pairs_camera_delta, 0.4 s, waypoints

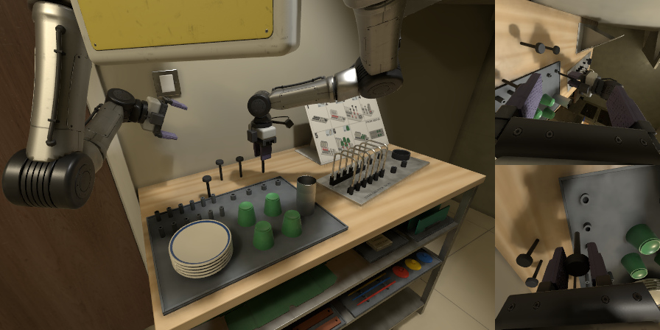R 52 -38 827, 6 89 45, 49 37 -79, 30. L -230 -143 783, 78 15 61, 39 -88 -29, 94. Base. Camera 474, -6 -89 -45

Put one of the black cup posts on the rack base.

R: position x=+143 y=-60 z=-17 rotation rx=-0.3 ry=+0.1 rz=-0.1 grip=-4 | L: position x=+0 y=+0 z=+0 | base forward=+0 left=+0 turn_left=+0.0
